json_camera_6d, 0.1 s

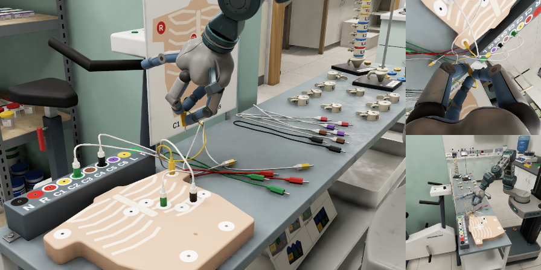R -40 -56 850, -40 65 65, -67 -69 28, 126, tips 0 -26 162, 10 0 154, 0 118 143, -11 0 155. Base. Camera 459, 0 -92 -39
{"arm": {"position": [-0.040, -0.056, 0.850], "rotation": [-0.629, 0.320, -0.709, -0.666, -0.691, 0.279], "gripper": 0.126, "thumb": [0.000, -0.026, 0.162], "index": [0.010, 0.000, 0.154], "middle": [0.000, 0.118, 0.143], "ring": [-0.011, 0.000, 0.155]}, "base": [0.000, 0.000, 0.000]}

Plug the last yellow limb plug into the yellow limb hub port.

{"arm": {"position": [-0.092, -0.059, 0.853], "rotation": [-0.750, 0.276, -0.601, -0.539, -0.782, 0.313], "gripper": 0.124, "thumb": [0.000, -0.025, 0.161], "index": [0.000, 0.000, 0.148], "middle": [0.000, 0.118, 0.143], "ring": [-0.001, 0.000, 0.149]}, "base": [0.000, 0.000, 0.000]}
